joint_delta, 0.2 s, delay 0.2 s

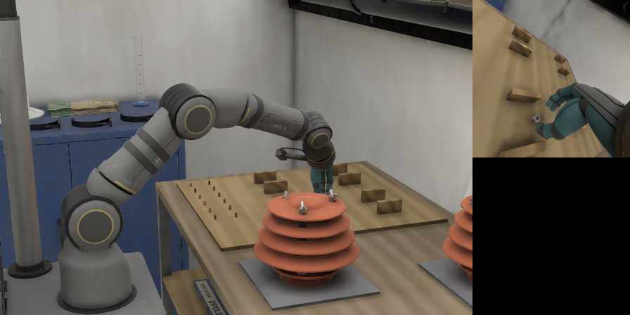R joints -2 39 15 73 19 40 -50, 597 196 55, 0 0 -100, 64 77 0, 34, tips 13 16 104, 20 62 105, 6 63 105. Torso joints 472. Base. Camera -31 -1295 628, 26 92 -28, 96 -28 -1

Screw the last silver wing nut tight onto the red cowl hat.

R503529508516504458481500t500500500i500500500m500501500 B500500500
